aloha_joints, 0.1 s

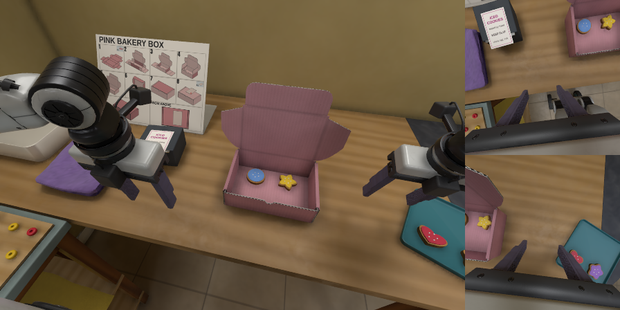R joints 74 56 -75 110 70 -85 53, 500 -265 954, 26 0 -96, -2 -100 0, 82. L joints 80 65 -75 136 85 -95 70, 348 238 991, 13 0 -99, 0 -100 0, 75. Torso joints 404. Base. Head 13 46. Camera 148 19 1374, 67 16 -72, 23 -97 0
[1.401, 1.132, -1.305, 2.374, 1.480, -1.653, 1.224, 0.58, 1.297, 0.984, -1.312, 1.915, 1.228, -1.485, 0.924, 0.64, 0.404, 0.000, 0.000, 0.000, 0.236, 0.808]

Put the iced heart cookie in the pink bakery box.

[1.401, 1.131, -1.306, 2.375, 1.479, -1.654, 1.225, 0.58, 1.261, 1.161, -1.276, 1.920, 1.281, -1.432, 0.769, 0.64, 0.404, 0.000, 0.000, 0.000, 0.237, 0.808]
